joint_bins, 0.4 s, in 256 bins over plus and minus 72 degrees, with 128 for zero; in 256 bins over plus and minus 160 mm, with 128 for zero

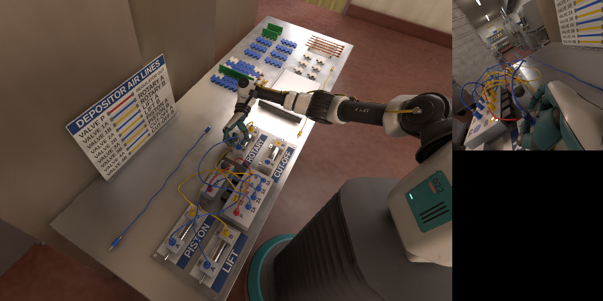R joints 23 45 49 111 -96 -28, 399 -381 908, -33 84 -43, 93 37 3, 13, tips 17 27 106, 17 66 108, 6 43 71, -10 40 65, -22 39 59. Torso joints 411. Base. Camera 502 201 1688, -5 -58 -81, -100 0 7

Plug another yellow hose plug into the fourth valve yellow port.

126 140 143 136 130 143 29 128 128 128 128 128 128 128 128 130 128 128 129 128 128 128 128 128 128 128
